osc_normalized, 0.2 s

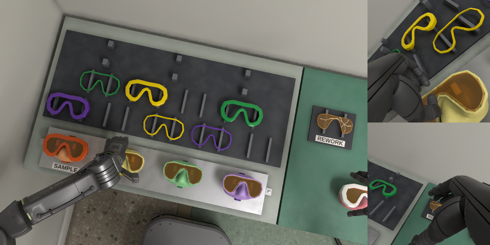R 483 -318 293, -1 46 -89, 100 3 0, 81, tips 12 -9 104, 18 87 105, 3 88 106, -10 88 102, -23 85 88. L 465 295 82, -20 2 -98, -98 -5 19, 7, tips 14 -25 90, 15 -53 91, 5 -37 59, -8 -35 51, -18 -33 48. Base. Camera 446 114 1146, 14 2 -99, 21 -98 1

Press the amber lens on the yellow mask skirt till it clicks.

[0.000, 0.000, 0.000, 0.000, 0.000, 0.000, -1.00, 0.000, 0.000, 0.000, 0.000, 0.000, 0.000, 0.000, 0.000, 0.000, 0.000, 0.000, 0.000, 0.000, 0.000, 0.000, -0.001, -0.001, 0.050, -0.131, -0.112, -0.027, 0.82, 0.000, 0.000, 0.000, 0.000, 0.000, 0.000, 0.000, 0.001, 0.009, 0.000, 0.000, 0.007, 0.000, 0.002, 0.006, 0.000, 0.000, 0.000]
